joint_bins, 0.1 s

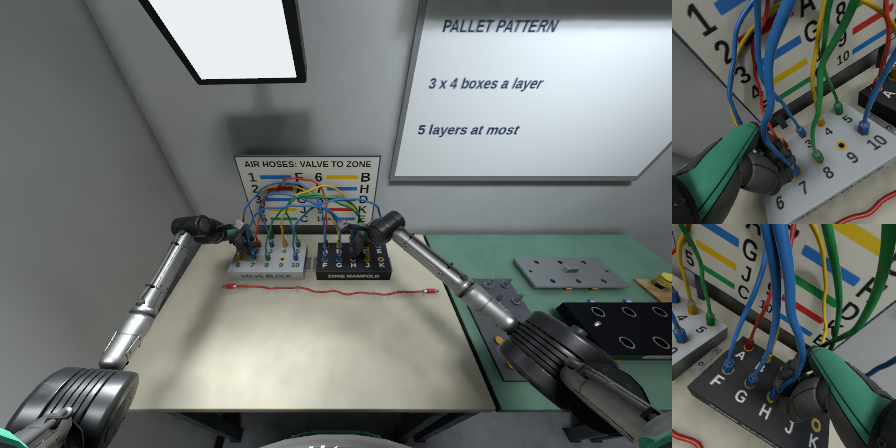R joints 40 20 -47 78 28 -59 40, 577 -59 84, -3 20 -98, 100 7 -1, 5, tips 15 35 124, 24 54 125, 7 54 125, -10 41 61, -22 40 55. L joints 25 24 -8 78 36 -64 1, 577 275 85, -2 -19 -98, -100 7 0, 0, tips 13 -38 124, 25 -54 127, 6 -48 123, -10 -42 59, -22 -41 53. Torso joints 399. Base. Head 0 40. Camera 88 0 617, 76 0 -65, 0 -100 0

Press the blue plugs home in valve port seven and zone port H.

128 127 128 125 128 130 127 0 128 128 128 128 128 128 128 128 128 128 128 128 128 128 128 129 128 128 125 130 129 125 0 128 128 128 128 128 128 128 128 128 128 128 128 128 128 128 128 128 128 128 128 128
